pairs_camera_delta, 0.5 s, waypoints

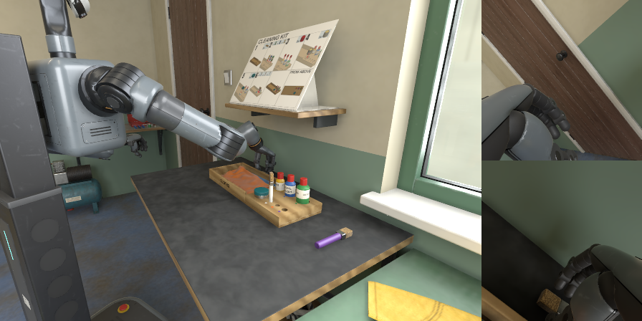R 106 45 1195, -1 96 29, 84 -15 53, 31, tips 17 23 123, 26 71 124, 6 71 124, -13 40 66. L -490 -43 1276, 13 68 72, -20 73 -66, 25, tips 17 -26 123, 25 -67 124, 6 -67 124, -14 -67 121. Camera 417, -1 -96 -29

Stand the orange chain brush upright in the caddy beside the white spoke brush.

R: position x=+0 y=+4 z=+1 grip=+3 thumb thumb_x=+0 thumb_y=-2 thumb_z=+0 index index_x=+0 index_y=+1 index_z=+0 middle middle_x=+0 middle_y=+1 middle_z=+0 ring ring_x=+0 ring_y=+0 ring_z=+0 | L: position x=+0 y=+0 z=+0 grip=-1 thumb thumb_x=+0 thumb_y=+0 thumb_z=+0 index index_x=+1 index_y=-1 index_z=+0 middle middle_x=+0 middle_y=+0 middle_z=+0 ring ring_x=+0 ring_y=+0 ring_z=+0
